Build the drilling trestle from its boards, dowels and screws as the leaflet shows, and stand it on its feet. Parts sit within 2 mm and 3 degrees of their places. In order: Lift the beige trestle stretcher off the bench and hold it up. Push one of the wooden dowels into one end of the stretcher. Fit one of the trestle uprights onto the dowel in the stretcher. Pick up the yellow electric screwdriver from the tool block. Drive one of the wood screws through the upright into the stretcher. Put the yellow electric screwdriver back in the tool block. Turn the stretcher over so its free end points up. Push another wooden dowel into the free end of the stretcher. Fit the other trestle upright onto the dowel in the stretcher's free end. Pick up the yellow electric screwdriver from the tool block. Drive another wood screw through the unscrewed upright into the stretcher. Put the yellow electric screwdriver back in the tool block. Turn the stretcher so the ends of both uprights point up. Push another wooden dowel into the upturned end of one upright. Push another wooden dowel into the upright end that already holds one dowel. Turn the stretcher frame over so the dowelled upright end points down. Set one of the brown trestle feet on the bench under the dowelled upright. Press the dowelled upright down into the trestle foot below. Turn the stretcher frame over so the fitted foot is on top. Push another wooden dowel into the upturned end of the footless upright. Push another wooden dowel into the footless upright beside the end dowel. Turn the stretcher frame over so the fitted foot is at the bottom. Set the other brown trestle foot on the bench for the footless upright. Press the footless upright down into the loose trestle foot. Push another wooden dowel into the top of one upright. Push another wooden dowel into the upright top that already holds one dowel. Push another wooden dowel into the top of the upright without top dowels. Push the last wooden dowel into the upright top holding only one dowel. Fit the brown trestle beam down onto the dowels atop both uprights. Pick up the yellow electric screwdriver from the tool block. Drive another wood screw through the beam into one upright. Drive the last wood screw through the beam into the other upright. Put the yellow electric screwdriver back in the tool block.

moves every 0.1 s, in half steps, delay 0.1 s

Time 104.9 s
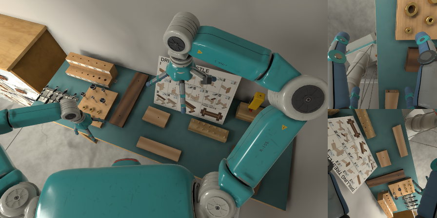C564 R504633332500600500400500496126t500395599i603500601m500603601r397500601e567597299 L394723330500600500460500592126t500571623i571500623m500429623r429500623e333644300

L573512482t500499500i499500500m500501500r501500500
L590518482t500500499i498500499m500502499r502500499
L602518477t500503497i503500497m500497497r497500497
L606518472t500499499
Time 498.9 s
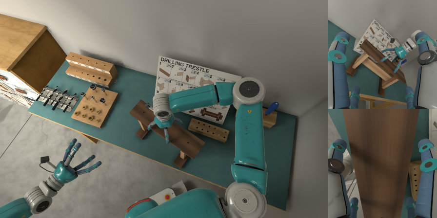C564 R487708326499600501599501513126t500424621i576500621m500577621r423500621e558639324 L413679290562507578503400507126t500573623i573500623m500427623r427500623e343632203

R500490500m500499500
hold
hold
hold
R496494502t500509501i490500501m500493501r511500501
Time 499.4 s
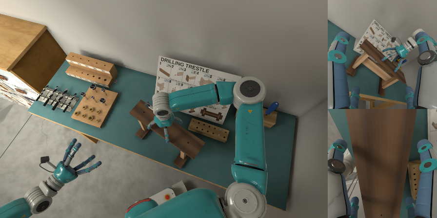C564 R487707326499600501599501513126t500424622i576500622m500575621r424500622e558638324 L413679290562507578503400507126t500573623i573500623m500427623r427500623e343632203

R489492506t500513501i486500501m500490501r515500501
R474490517t500511501i489500501m500489501r511500501
R459490527t500509501i488500500m500486501r512500500
R445492539499500499500t500508500i488500500m500487500r512500500
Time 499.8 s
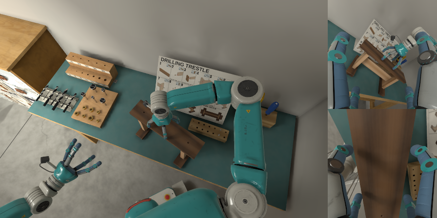C564 R483705329499600501599501513115t500436623i563500623m500565623r437500623e553638325 L413679290562507578503400507126t500573623i573500623m500427623r427500623e343632203

R436494547i488500500m500487500r511500500
R432496549t500505500i488500500m500488500r511500500
R433500547t500505500i495500500m500494500r505500500
R444502538t500507500i495500500m500494500r505500500
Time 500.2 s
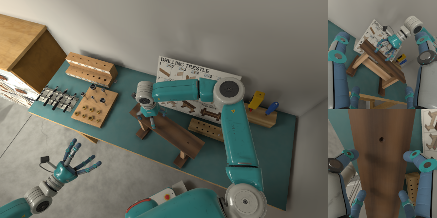C564 R470705339500600499599500513095t500444623i551500623m500552623r449500623e541640326 L413679290562507578503400507126t500573623i573500623m500427623r427500623e343632203

R456504530t500509500i496500500m500496500r504500500
R474506520t500501500i498500500m500498500r502500500
R486504509501500499500t500510500i479500497m500479497r521500497
R494502503t500501500i499500500m500498500r502500500
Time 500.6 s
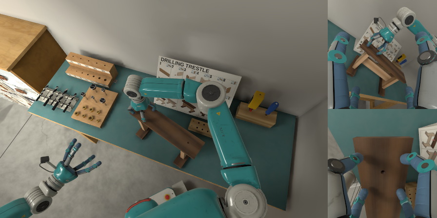C564 R460706346500600499599500513082t500451623i546500623m500546623r454500623e529643324 L413679290562507578503400507126t500573623i573500623m500427623r427500623e343632203

Rt500504500i501500500r499500500
hold
hold
hold
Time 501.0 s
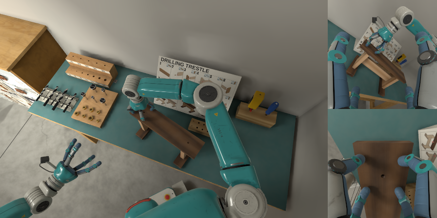C564 R460707346501600500599500513075t500455623i543500623m500543623r457500623e528643324 L413679290562507578503400507126t500573623i573500623m500427623r427500623e343632203

R501500499
R501506499m500501500
R501508499
R501508499
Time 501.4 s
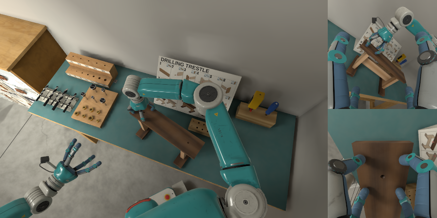C564 R460708346500600500599500513076t500455623i544500623m500544623r456500623e528644324 L413679290562507578503400507126t500573623i573500623m500427623r427500623e343632203

R501510499
R501514499
R501520499
R501524499i501500501
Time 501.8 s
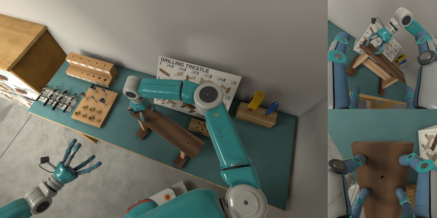C564 R460708346500600500599500513076t500455623i544500623m500544623r456500623e528644324 L413679290562507578503400507126t500573623i573500623m500427623r427500623e343632203

R501526499i502500501
R503530497
R503534497
R503538497m500500501
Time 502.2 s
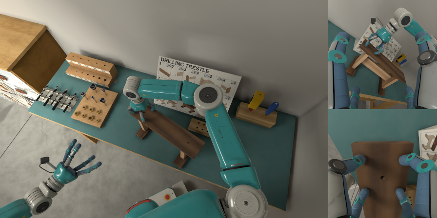C564 R460709346500600500599500513076t500455623i544500623m500545622r455500622e527645324 L413679290562507578503400507126t500573623i573500623m500427623r427500623e343632203

R503540497r499500502
R503544497
R503548497
R499500504500500500500i503500501m500501502
